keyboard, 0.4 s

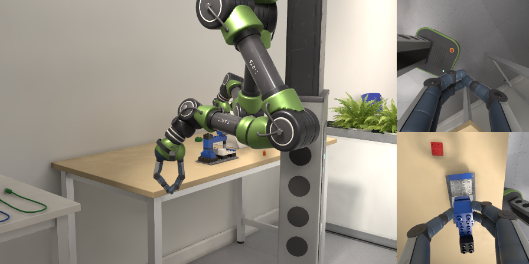R 107 399 2270, 2 100 -2, 73 -3 -69, 25, tips 0 -21 144, 12 21 146, -12 22 146. L -84 428 1455, 0 100 0, -100 0 -5, 0, tips 0 6 144, 12 -3 146, -12 -3 146. Base. Camera 1310, 0 17 98, 100 0 0

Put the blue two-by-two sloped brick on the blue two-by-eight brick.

R> f11 x15
